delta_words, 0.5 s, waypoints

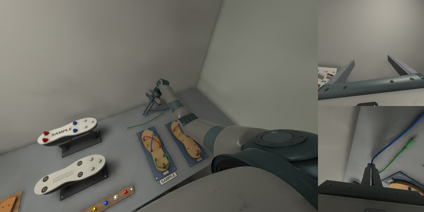R -101 733 586, -49 84 -24, 69 21 -69, 4. L -625 246 26, -37 7 93, 88 -28 37, 128. Base. Head -27 49. Camera 1601, 0 75 66, 100 0 0

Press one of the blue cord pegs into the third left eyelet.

R right 40 up 40 near 70 tipaway 28 ccw 10 tipleft 8 close 4 L right 0 tipaway 0 B500500500
